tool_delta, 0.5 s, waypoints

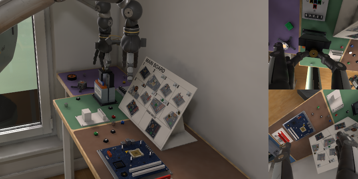R 4 484 1232, 0 100 0, -2 0 100, 126, tips 0 -75 145, 23 74 147, 0 74 147, -23 74 147. L -128 627 1647, -1 100 0, 50 0 -87, 23, tips 0 22 145, 23 -89 140, 0 -19 146, -23 -77 145. Base. Camera 818, 2 42 91, 100 -4 0

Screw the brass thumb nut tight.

R500500500i500500500m500500500r500500500 L499499483500500500515t500507499i500489491m500493500r500483490 B500500500
